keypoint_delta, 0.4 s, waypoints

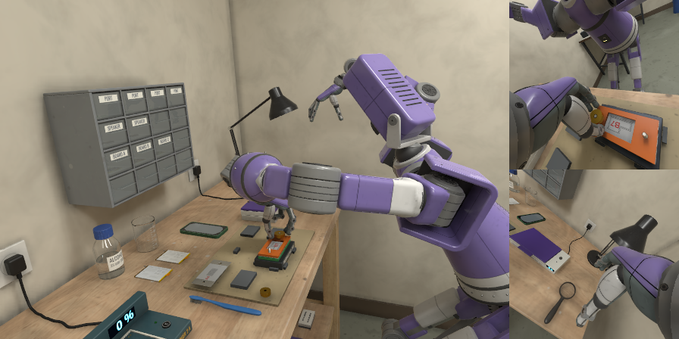R 280 184 1386, 0 100 0, -96 0 29, 96, tips 15 -12 123, 21 106 124, 4 106 125, -13 107 122. L 38 432 882, 1 100 0, -91 1 -41, 36, tips 15 -21 125, 24 -72 125, 6 -72 125, -10 -41 66. Base. Camera 497, -2 26 96, 100 8 0

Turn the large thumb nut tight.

R500500500 L500500501519500509481500492t500487500i500511500m500512500r500499499 B500500500
